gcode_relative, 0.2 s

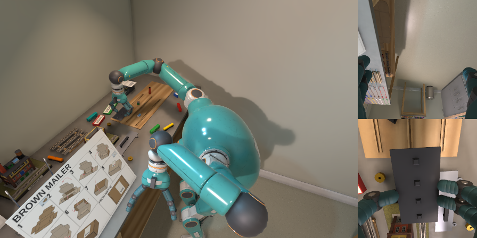R 499 -252 116, -1 -1 -100, -92 40 0, 49, tips 0 -33 131, 12 33 133, -12 33 133. L 299 381 207, 12 47 -88, -96 27 1, 126, tips 0 75 145, 12 -74 147, -12 -74 147. Base. Camera 273 717 866, -9 -77 -63, -100 6 6

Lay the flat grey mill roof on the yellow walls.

T1 G91 G1 X29.4 Y48.0 Z5.2 A0.2 B0.0 C0.2 S34.0
